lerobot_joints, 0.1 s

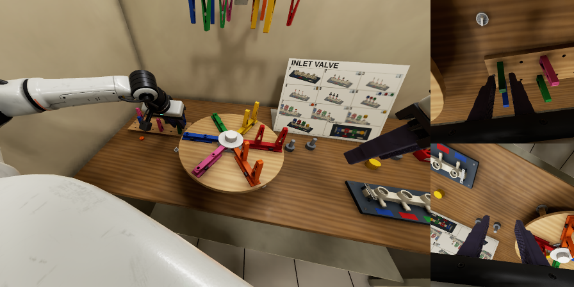R joints 135 43 -106 118 108 -77 37, 433 -138 234, 36 10 -93, -55 83 -12, 50. L joints 100 79 -104 119 -117 70 -116, 495 404 59, 48 15 -86, -31 95 0, 27. Torso joints 323. Base. Head 28 46. Camera 141 38 443, 61 33 -72, 47 -88 0
{"right_j1.pos": 135.1, "right_j2.pos": 43.4, "right_j3.pos": -105.9, "right_j4.pos": 118.1, "right_j5.pos": 107.5, "right_j6.pos": -77.4, "right_j7.pos": 37.0, "right_grip.pos": 39, "left_j1.pos": 99.9, "left_j2.pos": 78.7, "left_j3.pos": -104.0, "left_j4.pos": 119.0, "left_j5.pos": -117.2, "left_j6.pos": 70.3, "left_j7.pos": -116.3, "left_grip.pos": 21, "t1.pos": 323.3, "forward.pos": 0.0, "left.pos": 0.0, "turn_left.pos": 0.0, "pan.pos": 28.0, "tilt.pos": 45.9}

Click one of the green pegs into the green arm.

{"right_j1.pos": 135.1, "right_j2.pos": 43.4, "right_j3.pos": -105.9, "right_j4.pos": 118.1, "right_j5.pos": 107.5, "right_j6.pos": -77.4, "right_j7.pos": 37.0, "right_grip.pos": 39, "left_j1.pos": 99.6, "left_j2.pos": 78.7, "left_j3.pos": -104.1, "left_j4.pos": 118.8, "left_j5.pos": -117.5, "left_j6.pos": 69.9, "left_j7.pos": -116.3, "left_grip.pos": 21, "t1.pos": 323.3, "forward.pos": 0.0, "left.pos": 0.0, "turn_left.pos": 0.0, "pan.pos": 28.0, "tilt.pos": 45.9}
